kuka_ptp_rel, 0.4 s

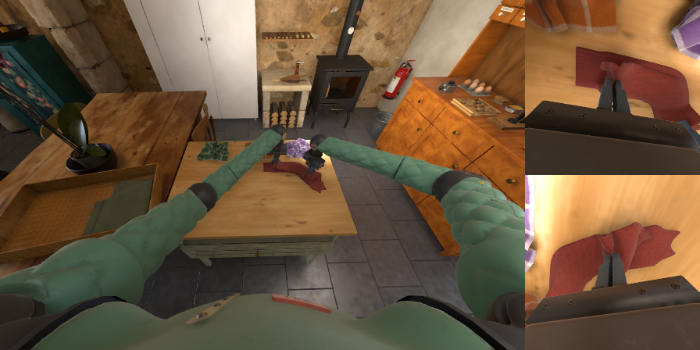R joints 57 42 -80 85 66 -75 98, 815 -277 826, 0 0 -100, -81 -58 0, 3. L joints 47 1 -50 60 35 -92 41, 889 -84 831, 0 -1 -100, 1 -100 1, 4. Torso joints 854. Base. Head 0 50. Camera 144 -5 1608, 64 0 -77, 0 -100 0

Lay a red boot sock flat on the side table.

R: PTP_REL {A1 -0.41, A2 -1.36, A3 -1.11, A4 -1.54, A5 -0.47, A6 1.43, A7 0.36}
R: GRIP(0.0)
L: PTP_REL {A1 -0.62, A2 0.32, A3 0.01, A4 -1.77, A5 -0.26, A6 2.07, A7 -1.25}
L: GRIP(6.5)
